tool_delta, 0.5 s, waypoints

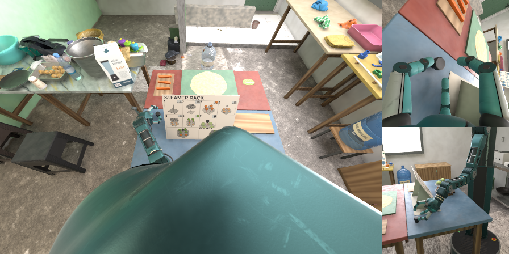R -239 738 498, 33 57 75, 91 -41 -9, 56, tips 0 -36 153, 32 18 153, -31 18 153. Base. Head -52 62. Camera 800, 0 88 47, 100 0 0

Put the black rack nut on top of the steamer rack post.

R501497520505503496498t500502500i499499500m501499500 B500500500 E501500
